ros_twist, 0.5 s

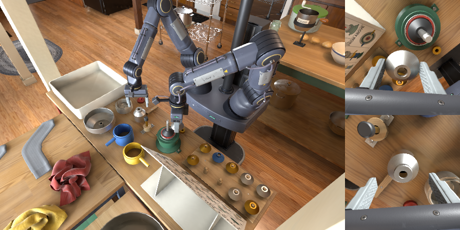R 429 -260 891, 0 0 -100, 71 -71 0, 86. L 438 40 976, 0 0 -100, -76 -65 0, 56. Base. Camera 883 454 1670, -49 -49 -72, -70 71 0

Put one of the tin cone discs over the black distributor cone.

right_twist: {linear: {x: 0.000, y: -0.001, z: 0.000}, angular: {x: 0.00, y: 0.00, z: 0.00}}
right_gripper: {position: 0.086}
left_twist: {linear: {x: 0.001, y: -0.105, z: -0.003}, angular: {x: 0.00, y: 0.00, z: 0.00}}
left_gripper: {position: 0.052}
cmd_vel: {linear: {x: 0.000, y: 0.000}, angular: {z: 0.000}}
